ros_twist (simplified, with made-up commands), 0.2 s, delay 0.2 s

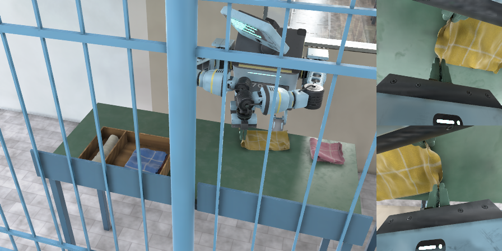R 435 -63 61, 6 5 -100, 24 -97 -3, 4. L 528 -40 60, -6 2 -100, -23 97 3, 3. Base. Camera 2028 120 1170, -79 -22 -58, -27 96 0

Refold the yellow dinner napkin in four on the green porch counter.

right_twist: {linear: {x: -0.009, y: 0.032, z: 0.034}, angular: {x: 0.00, y: 0.00, z: 0.00}}
right_gripper: {position: 0.006}
left_twist: {linear: {x: -0.004, y: 0.034, z: 0.033}, angular: {x: -0.02, y: 0.00, z: -0.02}}
left_gripper: {position: 0.000}
cmd_vel: {linear: {x: 0.000, y: 0.000}, angular: {z: 0.00}}
